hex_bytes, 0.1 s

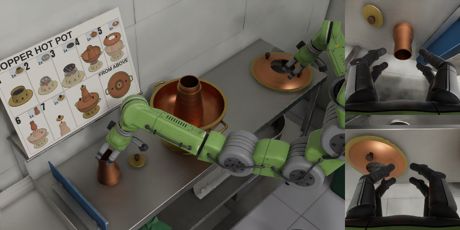R 468 1100 1338, -30 91 29, -72 -2 -70, 31, tips 18 -24 147, 18 24 146, -18 24 147, -18 -24 147. L -200 1083 912, -38 90 20, -45 0 -89, 70, tips 19 43 146, 18 -43 147, -18 -43 146, -18 42 146. Base. Camera 1234, 0 71 70, 100 0 0

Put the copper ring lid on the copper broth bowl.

85A6DC85882482B7F4BF9800800800800800800800800800800800800800800800800800800714800800800800800800800800800800800800800800800
